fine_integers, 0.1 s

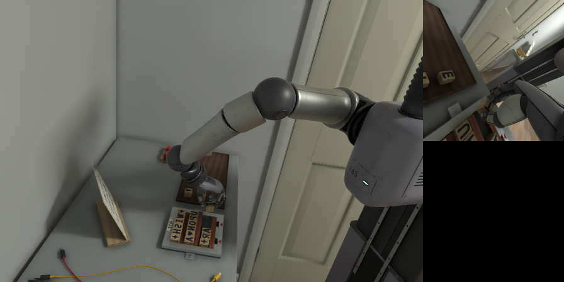R 394 -220 863, -6 -1 -100, -100 4 6, 21, tips 13 23 105, 19 56 105, 5 56 105, -9 36 47. Base. Camera 681 500 1495, -30 -82 -48, -95 27 14
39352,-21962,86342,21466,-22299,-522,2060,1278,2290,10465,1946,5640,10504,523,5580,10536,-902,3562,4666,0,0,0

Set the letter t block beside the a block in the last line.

40425,-18647,85964,19172,-24392,-727,586,1291,3128,10256,1891,5344,10439,501,5124,10424,-905,3565,4658,-1,2,3
